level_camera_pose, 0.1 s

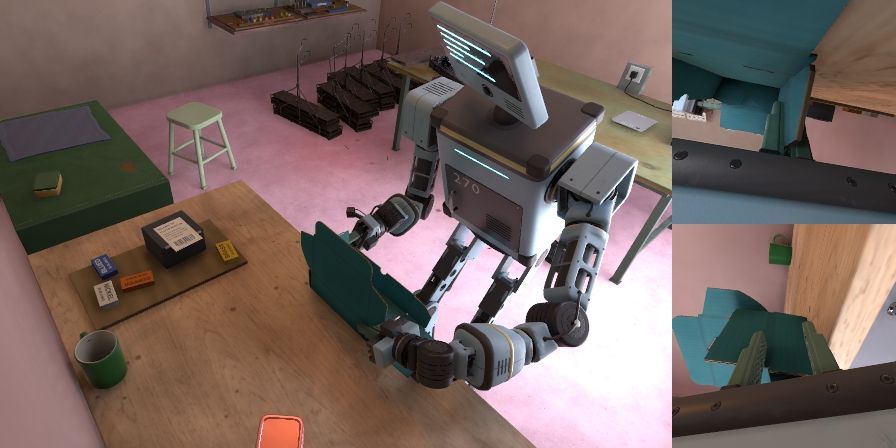R 48 823 903, -72 4 -69, -20 94 27, 41. L 109 831 657, -58 40 71, -77 -1 -63, 3. Base. Camera 1772, 3 63 78, 100 -5 0
R512706476428504431480594527041 L527708414442540571423499437003 B500500500

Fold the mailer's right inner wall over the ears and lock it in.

R513705470425503434479594528041 L527709415443540571422500438000
